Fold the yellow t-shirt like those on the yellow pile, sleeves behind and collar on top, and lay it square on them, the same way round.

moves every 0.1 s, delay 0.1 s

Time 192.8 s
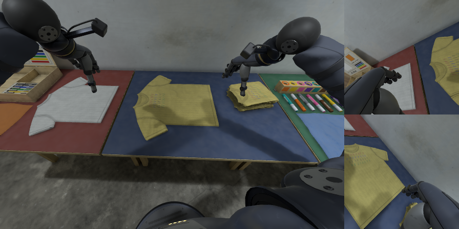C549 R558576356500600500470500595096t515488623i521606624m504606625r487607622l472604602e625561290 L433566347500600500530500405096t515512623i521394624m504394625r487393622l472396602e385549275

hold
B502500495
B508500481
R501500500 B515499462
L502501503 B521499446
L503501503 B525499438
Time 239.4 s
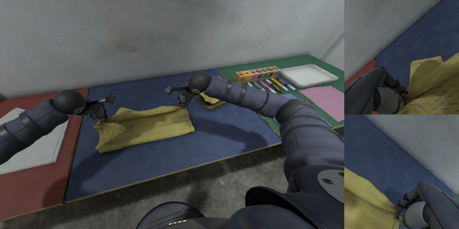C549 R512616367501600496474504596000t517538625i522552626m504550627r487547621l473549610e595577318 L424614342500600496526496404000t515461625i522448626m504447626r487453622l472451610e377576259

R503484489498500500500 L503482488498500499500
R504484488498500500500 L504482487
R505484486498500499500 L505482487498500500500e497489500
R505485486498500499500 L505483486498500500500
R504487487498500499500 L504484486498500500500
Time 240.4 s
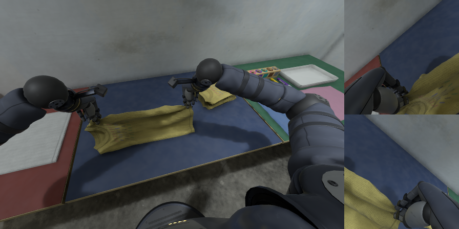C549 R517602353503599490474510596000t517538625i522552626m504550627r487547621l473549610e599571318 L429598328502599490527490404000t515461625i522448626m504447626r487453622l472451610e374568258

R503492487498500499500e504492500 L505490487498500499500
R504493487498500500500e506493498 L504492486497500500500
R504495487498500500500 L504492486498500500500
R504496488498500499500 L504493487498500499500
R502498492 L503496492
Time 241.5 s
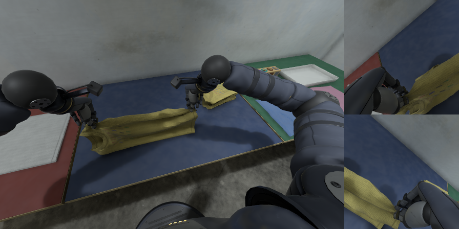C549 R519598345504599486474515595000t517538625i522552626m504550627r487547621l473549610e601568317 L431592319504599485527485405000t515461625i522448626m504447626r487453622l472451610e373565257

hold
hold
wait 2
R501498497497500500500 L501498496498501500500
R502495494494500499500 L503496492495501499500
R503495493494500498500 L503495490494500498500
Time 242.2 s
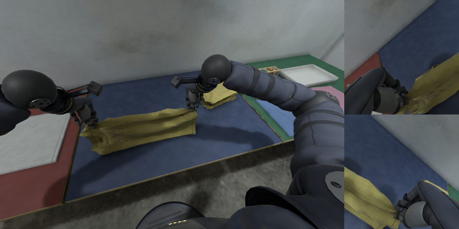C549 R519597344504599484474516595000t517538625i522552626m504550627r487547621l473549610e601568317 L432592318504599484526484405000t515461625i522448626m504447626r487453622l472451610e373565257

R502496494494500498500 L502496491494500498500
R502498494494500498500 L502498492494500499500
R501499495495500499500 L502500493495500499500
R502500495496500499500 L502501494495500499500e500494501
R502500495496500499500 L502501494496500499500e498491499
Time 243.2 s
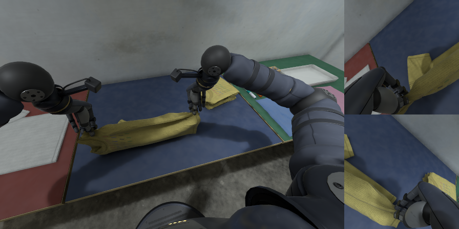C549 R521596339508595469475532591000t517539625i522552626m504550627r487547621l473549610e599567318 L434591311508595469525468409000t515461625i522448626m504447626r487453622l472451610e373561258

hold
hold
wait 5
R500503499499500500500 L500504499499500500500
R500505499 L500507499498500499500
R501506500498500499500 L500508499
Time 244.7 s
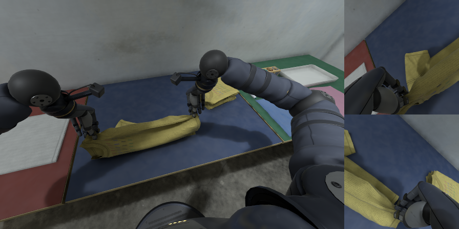C549 R521600338509593465475536590000t517539625i522552626m504549627r487547621l473549610e599568318 L434596310509593465524464410000t515461625i522448626m504447626r487453622l472451610e373563257

R498505505 L498507506
R498506507499500500500 L497507509499500500500
R498506508499500500500 L496507511498500500500
R498506509498500499500 L496508512
R497506509 L496508513499500499500
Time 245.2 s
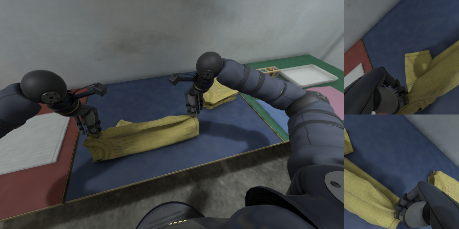C549 R520603341510592463475539589000t517539625i522552626m504549627r487547621l473549610e598570319 L432600315510592462524461411000t515461625i522448626m504447626r487453622l472451610e374565259

R497507509498500500500 L496508513499500499500
R497508510498500500500 L496509513498500500500
R497509511498500499500 L496510513498500500500
R497510511498500499500 L496511513498500499500
R496510511498500500500 L496512513498500499500
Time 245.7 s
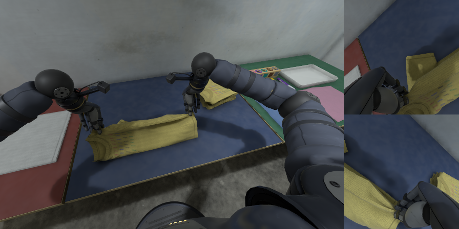C549 R519607347512590459475543587000t517539625i522552626m504549627r487547621l473549610e594571320 L430605322511591459524458413000t515461625i522448626m504447626r487453622l472451610e376567262

R496510512498500500500 L496513513498500500500
R497511511498500499500 L496512513498500500500
R497511510498500499500 L496511512498500500500
R497510509 L497511510
R497509508499500500500 L498511508499500499500
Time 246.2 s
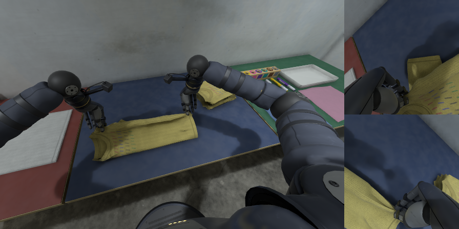C549 R517613352512589455476546585000t517539625i522552626m504549627r487547621l473549610e590574322 L428612328512589455523454414000t515461625i522448626m504447626r487453622l472451610e379569265

R498509507499500500500 L497511508498500499500
R498509507499501499500 L497511508
R499509506499500499500 L498510507499500500500e503500504
R499506503499500500500 L499506503
R500502501
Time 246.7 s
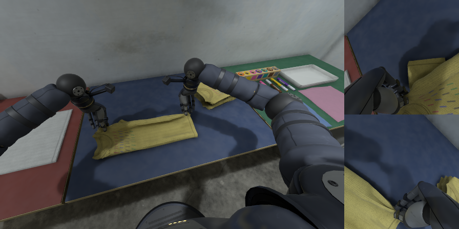C549 R516617356513587453476549584000t517539625i522552626m504549627r487547621l473549610e587575323 L427617332513587453523451416000t515461625i522448626m504447626r487453622l472451610e381571267

hold
hold
hold
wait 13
R499502504 L499502505
R497505509 L497505509
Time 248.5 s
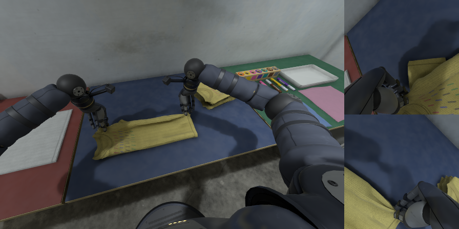C549 R516618356513587453477549584000t517539625i522552626m504549627r487547621l473549610e587576323 L427617332513587453523452416000t515461625i522448626m504447626r487453622l472451610e381571267

R496506511499500499500 L497506510499500500500
R497506511 L497506510
R497505510 L497505509
R498505509 L497505509500499500500
R497504509 L497505509
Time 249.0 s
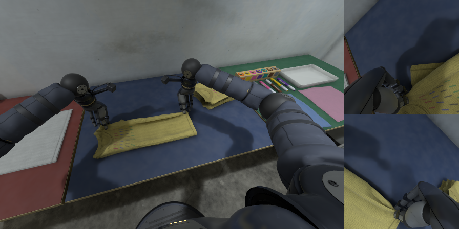C549 R514621361513587452477550584000t517539625i522552626m504549627r487547621l473549610e583576324 L426620337513587452523451416000t515461625i522448626m504447626r487453622l472451610e384572270

R497504509 L497504509
R497504509 L497504508
R498504508500500500500 L498503508500500500500
R498504507 L498503508
R498504508 L498503508
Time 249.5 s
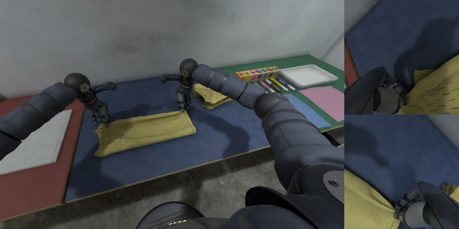C549 R513623366513587452477550584000t517539625i522552626m504549627r487547621l473549610e580577326 L424622342513587452523450416000t515461625i522448626m504447626r487453622l472451610e386572273

R498503508 L497503507
R497502507 L497502507
R497502506 L498502507
R498502506 L499502506
R500502504 L499501504
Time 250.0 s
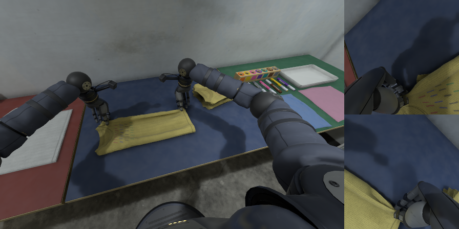C549 R511624370513587452477550584000t517539625i522552626m504549627r487547621l473549610e577577327 L423624346513587452523450416000t515461625i522448626m504447626r487453622l472451610e389572275

hold
hold
hold
hold
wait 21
R499500501499500500500 L499500501
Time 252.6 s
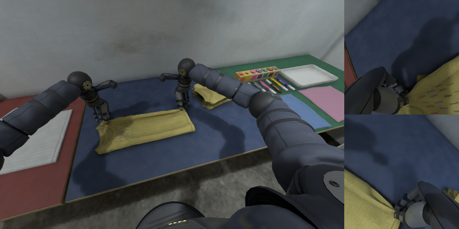C549 R511625371513587452477550584000t517539625i522552626m504549627r487547621l473549610e576577327 L423624347513587452523450416000t515461625i522448626m504447626r487453622l472451610e389572276

R499500502 L499501502
R499501504 L499501503
R499501504 L499501503500501500500
R499501503 L499500503
R499501503 L499500502
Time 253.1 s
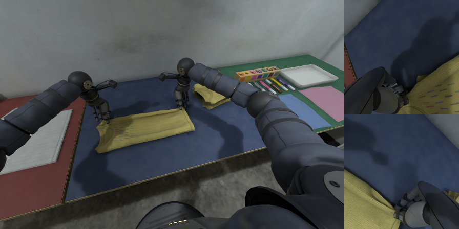C549 R510625372513586451477550583000t517539625i522552626m504549627r487547621l473549610e574577327 L422625348513587452523450416000t515461625i522448626m504447626r487453622l472451610e390573276

hold
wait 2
Rt503536482i497480491m501490494r500502501l499502500 L500500500t504465482i497521490m501509495r500498500l500498500
R501499500501500501500t500515492i499498498m500504498r499512501l498510501 Lt502485493i499505497m500497498r499488501l498491501
Rt498491499i499513500m500514499r499521501l498518501 Lt500510499i499486499m500488499r499479501l499479501
R500499500t498481500i499518500m501518500r499522500l500522500 Lt500519500i499480499m500485500r499477500l500479500
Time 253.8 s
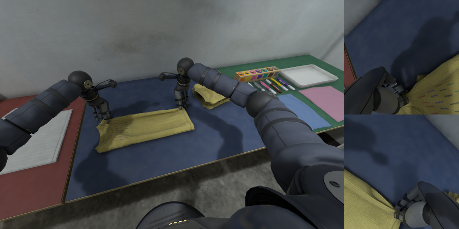C549 R510626373513587452477550584000t517540625i522553626m503551626r487550622l472552610e574577327 L422625349513587452523450416000t515461624i522447626m504446625r487450622l472449610e390572277

R500499500t498476501i499519499m501515499r501515499l501513499 L500499500t500522500i499480498m500483500r501485499l502484499
R500498500501500500500t499485501i500512499m500512500r501508499l501507499 Lt500514501i500488500m500489501l502492499
R500498500t500495500i500504499m500506499l501504499 L500498500501499500500t500504500i500497500m500495500l501496499
R500497500501500500500t500501500e502496501 L500498500r500499500
R500497501501500500500i500499500 L500497501501500500500
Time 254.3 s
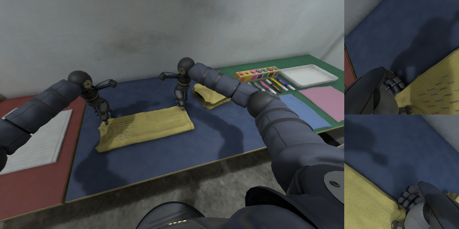C549 R510625373513587453477549584039t515519625i521574625m504572625r487573621l472573610e575577327 L422624349513587453523451416039t515480624i521426625m504427625r488427621l473426610e390572277

R500496502502500501500l500501500 L499496502502500500500
R499495502503500501500 L499495502503500501500
R500494502503500501500 L499494502503500501500
R499492502503500501500 L499492502504500501500
R500492502504501501500 L499492502504500501500
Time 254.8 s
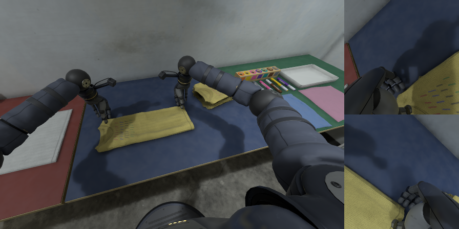C549 R510623374512589456476545586037t515521624i521573625m504573625r487573621l472575609e576576327 L422622350513589456524454414037t515479624i521427625m504427625r487427621l473425609e389572276

R500491501505500501500 L499491501504500501500
R500490500505500501500 L500490501504500501500
R500489500505500501500 L500489501505500502500e494493496
R500488500505500502500 L500488501506500502500
R500486499506500502500 L500487500506500502500
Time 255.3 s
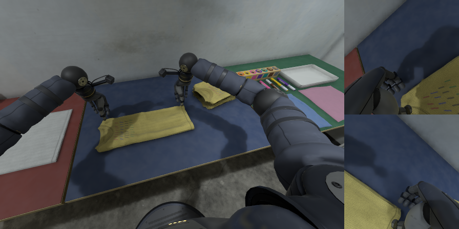C549 R510618375510593464476537590037t515521624i521573625m504573625r487573621l472575609e579574327 L421617351510592463525462411037t515479624i521427625m504427625r487427621l473425609e387569274

R500484499507500502500 L500485500507500501500
R500483499507500502500 L501484500507500501500
R500484499507500502500 L500485500507500502500
R500490499 L500491500
hold
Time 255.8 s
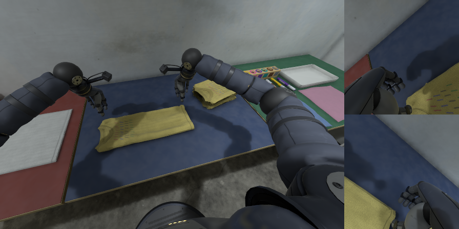C549 R510610375506597476474525593037t515521624i521573625m504573625r487573621l472575609e583572326 L421610352507597475526474407037t515479624i521427625m504427625r487427621l473425609e383567271

L500500500
R500500500
R499499498500499500500t500496500i500504500m500504500r500504500l500504500 L501499500500501500500t500505500i500495500m500495500r500495500l500495500
R496499492501493500500t500491500i500509500m500509500r500509500l501507500 L506499500502507500500t500509500i500491500m500491500r500491500l501493500
R493499486502487500500 L510498500503512501500
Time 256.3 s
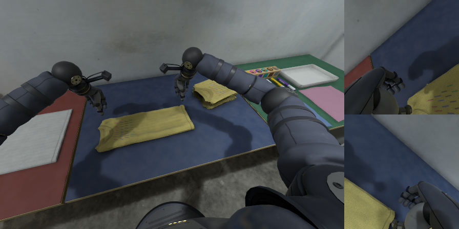C549 R510609375506597477474524594038t515521624i521574625m504573625r487574621l472576609e583572326 L421609352507597476525475406039t515480624i521426625m504426625r487426621l473424609e383567271

R491499482503485500500l500506500 L512498500503515501500r500495500l500495500
R491498482503485501500e507498497 L513498501503515500500
R491499482502484502500 L513499502503515500500
R491499483502484502500 L513499501503515500500
R491499483502485502500 L514499501503515500500l500499500
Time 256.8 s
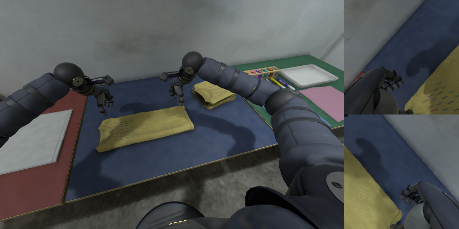C549 R505608367510598484450519584054t515512624i521582625m504581625r487582621l472584609e586572324 L427608353500598481501481402055t515488624i521418625m504418625r487418621l473416609e383568271

R490499483502485502500 L513498501503515500500
R489499483502485502500 L513499501503514499500
R490499484502485501500 L513499501502514499500
R489499484501485502500 L513499502502514499500
R489500484501485502500 L513499502503514499500
